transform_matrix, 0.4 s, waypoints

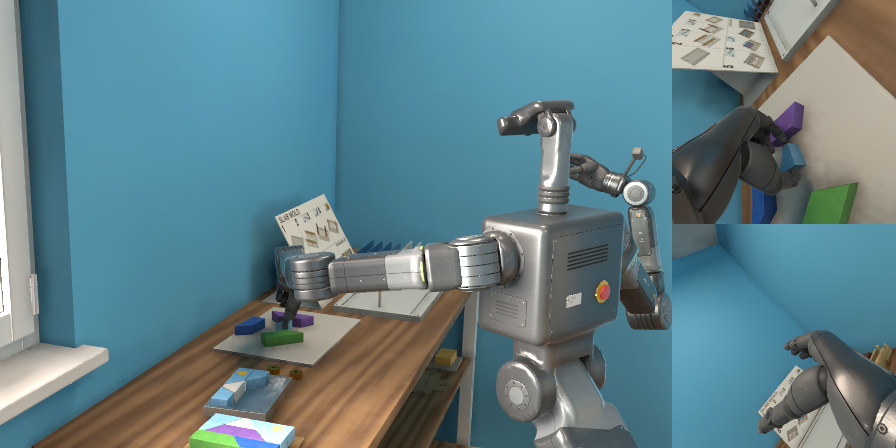R 284 -400 460, 63 77 8, 73 -62 28, 96, tips 15 -12 123, 21 106 124, 4 106 125, -13 107 122, -28 104 102. L 643 217 43, 19 15 -97, -61 79 0, 27, tips 15 -18 124, 15 -75 125, 6 -43 74, -10 -40 66, -21 -39 60. Base. Camera -971 1384 736, 76 -62 -21, -63 -78 2
right matrix: -0.271 0.728 0.630 0.284 0.119 -0.624 0.772 -0.400 0.955 0.285 0.083 0.460; gripper: 0.096; thumb: 0.015 -0.012 0.123; index: 0.021 0.106 0.124; middle: 0.004 0.106 0.125; ring: -0.013 0.107 0.122; little: -0.028 0.104 0.102
left matrix: -0.766 -0.613 0.192 0.643 -0.596 0.790 0.145 0.217 -0.240 -0.003 -0.971 0.043; gripper: 0.027; thumb: 0.015 -0.018 0.124; index: 0.015 -0.075 0.125; middle: 0.006 -0.043 0.074; ring: -0.010 -0.040 0.066; little: -0.021 -0.039 0.060
base: 0.000 0.000 0.000

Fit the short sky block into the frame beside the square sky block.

right matrix: -0.272 0.727 0.630 0.284 0.121 -0.624 0.772 -0.400 0.955 0.286 0.082 0.460
left matrix: -0.769 -0.610 0.190 0.644 -0.593 0.792 0.144 0.218 -0.239 -0.002 -0.971 0.038; gripper: 0.022; thumb: 0.015 -0.023 0.124; index: 0.015 -0.071 0.125; middle: 0.007 -0.043 0.074; little: -0.021 -0.040 0.058
